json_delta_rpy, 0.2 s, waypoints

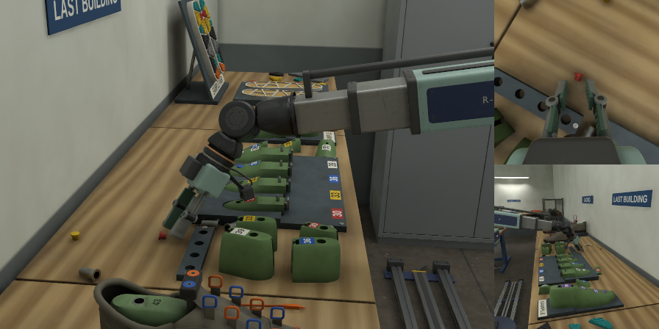R 767 23 25, 50 28 -82, 50 -87 0, 30. Camera 547 1041 517, 8 -94 -34, -100 -9 2

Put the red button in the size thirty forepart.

{"arm": {"position": {"x": 9.7, "y": 3.3, "z": 18.2}, "rotation": {"roll": -6.4, "pitch": 11.9, "yaw": -4.5}}}
